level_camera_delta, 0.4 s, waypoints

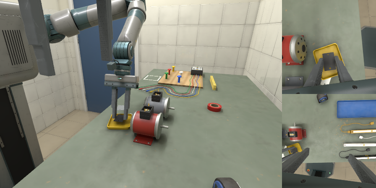R -108 53 303, 0 100 0, -48 0 -88, 128. L -85 329 586, -7 96 -27, -98 0 22, 37. Camera 363, 0 37 93, 100 0 0

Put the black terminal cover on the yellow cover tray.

R500500500500500500500 L500514500500500500490
